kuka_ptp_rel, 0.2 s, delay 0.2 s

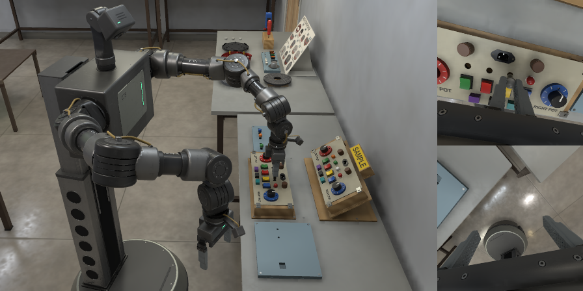R joints 114 46 -125 95 -71 14 -24, 535 -404 179, 0 0 -100, -32 -95 0, 110. L joints 94 5 -116 57 -70 17 -23, 638 131 90, 0 0 -100, 22 -98 0, 14. Torso joints 744. Camera 738 -1207 1069, -20 82 -54, 97 24 0

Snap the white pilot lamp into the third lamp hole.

L: PTP_REL {A1 -0.40, A2 -0.13, A3 -0.15, A4 -0.34, A5 0.29, A6 -0.13, A7 -0.10}
L: GRIP(0.3)
